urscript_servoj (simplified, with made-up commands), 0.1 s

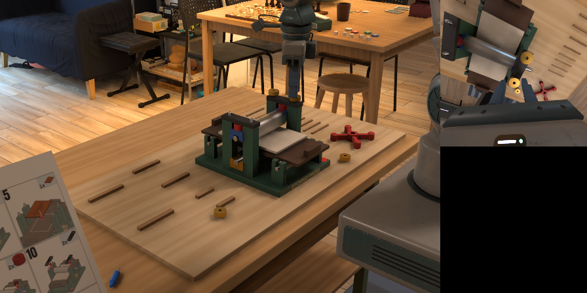R joints 33 19 26 118 -11 46 150, 474 -80 186, -1 0 -100, 48 -87 -1, 34. Torso joints 543. Base. Camera -227 935 615, 61 -67 -42, -74 -67 -2
servoj([0.5763, 0.3277, 0.4506, 2.0575, -0.1949, 0.8043, 2.6265])
rq_move(177)
set_torso([0.543])
set_base([0.000, 0.000, 0.0000])

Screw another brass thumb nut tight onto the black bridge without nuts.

servoj([0.6158, 0.2896, 0.5605, 2.0704, -0.1982, 0.8363, 2.4567])
rq_move(174)
set_base([0.000, 0.000, 0.0004])
